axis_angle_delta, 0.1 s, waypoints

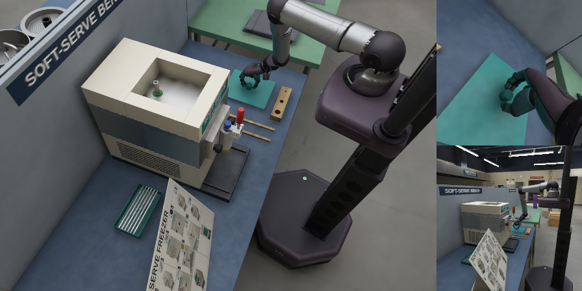R 521 -184 33, 0 0 -100, 98 18 0, 33, tips 15 23 124, 24 71 125, 6 71 125, -10 40 66, -21 39 59. Base. Camera 68 858 1188, 28 -48 -83, -83 -55 4

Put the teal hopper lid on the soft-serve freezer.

position: 0.0 0.0 -0.1; rotation: 0.02 -0.26 0.97 0.5; gripper: 2.6; thumb: 0.0 0.3 0.0; index: 0.0 -0.3 0.0; middle: 0.0 -0.5 0.0; ring: 0.0 0.0 0.0; little: 0.0 0.1 0.0
base: 0.0 0.0 0.0
